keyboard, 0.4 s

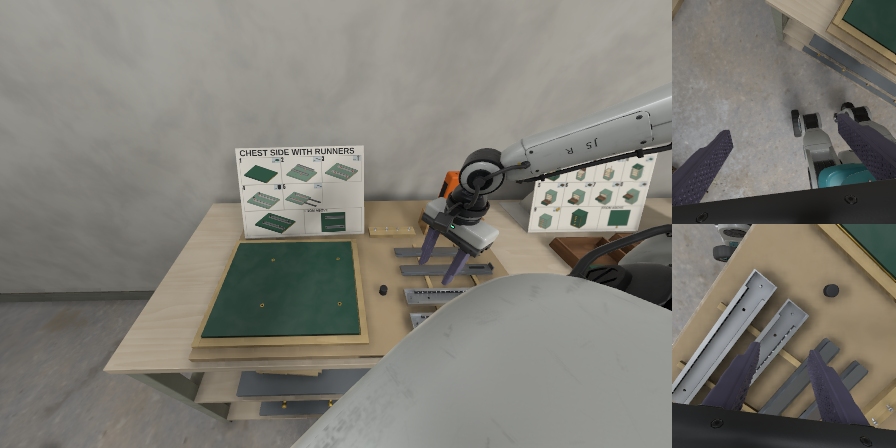R 239 436 334, -1 100 0, -52 0 85, 58. L -350 215 -32, 0 100 0, 78 0 63, 128. Base. Head -39 41. Camera 1361, 0 66 75, 100 0 0

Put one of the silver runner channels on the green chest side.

R> d27 f30 s5 e15
